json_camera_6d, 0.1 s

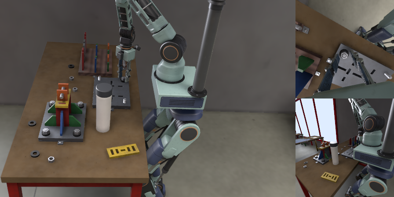R -139 -128 2001, -10 82 56, 74 44 -51, 44. Base. Camera 1839, 10 -82 -56
{"arm": {"position": [-0.139, -0.128, 2.001], "rotation": [0.667, -0.360, 0.652, 0.738, 0.440, -0.512], "gripper": 0.044}, "base": [0.000, 0.000, 0.000]}

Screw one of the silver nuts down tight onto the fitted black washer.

{"arm": {"position": [-0.139, -0.128, 2.002], "rotation": [0.259, -0.521, 0.813, 0.961, 0.226, -0.162], "gripper": 0.044}, "base": [0.000, 0.000, 0.000]}
